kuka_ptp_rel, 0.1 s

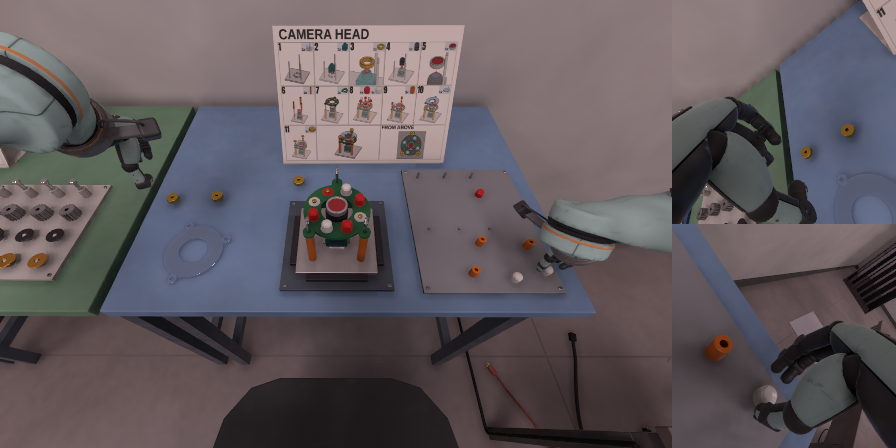R joints 104 85 -131 128 -153 91 -58, 375 -413 27, 0 0 -100, 26 -97 0, 30, tips 12 18 104, 20 60 105, 5 60 106. L joints 92 91 -76 133 96 -95 116, 447 284 203, 0 0 -100, -94 -34 0, 25, tips 13 -13 91, 13 -66 91, 5 -36 63. Torso joints 251. Base. Head 0 48. Camera 131 0 509, 58 0 -82, 0 -100 0

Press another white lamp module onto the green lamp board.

R: PTP_REL {A1 -0.57, A2 -0.44, A3 0.10, A4 -0.22, A5 -0.20, A6 -0.22, A7 0.56}
R: GRIP(30.0)
L: GRIP(25.3)
